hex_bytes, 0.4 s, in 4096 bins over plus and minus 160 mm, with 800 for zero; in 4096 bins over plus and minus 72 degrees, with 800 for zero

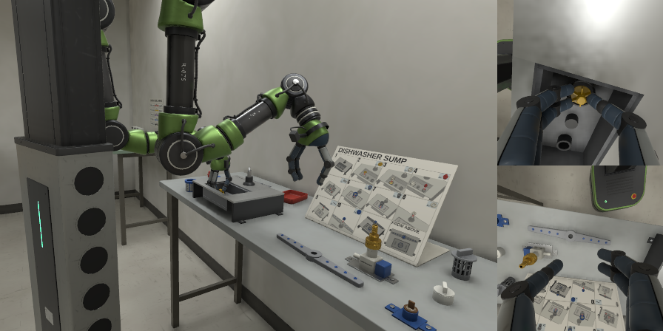R 168 189 823, -1 100 0, -74 -1 67, 51, tips 0 -34 145, 12 34 147, -12 34 147. L -106 359 1268, 0 100 1, 70 -1 72, 18, tips 0 18 145, 12 -17 146, -12 -17 146. Base. Camera 413, 1 19 98, 100 -4 0

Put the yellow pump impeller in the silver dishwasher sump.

80080080080080080098A8008008008008008008008008008038057FE800800800D038008388088007CB8028007CA802800800800
